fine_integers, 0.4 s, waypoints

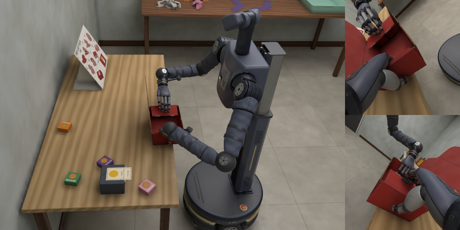R 398 -108 855, 1 46 -89, 0 89 46, 74, tips 15 3 125, 21 92 125, 3 93 126, -12 92 122, -28 93 108. L 407 115 796, 0 -3 -100, 2 100 -3, 6, tips 16 -40 123, 21 -60 124, 4 -62 124, -13 -63 121, -28 -60 109. Base. Camera 607 1453 2069, -12 -77 -62, -99 12 4
39847,-10762,85475,5,30447,7366,7446,1508,287,12469,2121,9199,12538,340,9266,12552,-1221,9173,12170,-2808,9285,10774,40694,11461,79561,236,31382,-449,595,1632,-3987,12318,2093,-5980,12371,360,-6183,12395,-1286,-6276,12064,-2755,-6027,10934,0,0,0

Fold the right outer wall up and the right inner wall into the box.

40007,-10792,84941,29,30692,6612,7458,1532,270,12495,2109,9183,12509,440,9166,12552,-1225,9154,12171,-2808,9290,10772,40717,11624,78849,263,31424,-334,0,1633,-4615,12112,2067,-5554,12272,457,-6133,12398,-1234,-6209,12045,-2744,-5852,10851,-1,1,-1
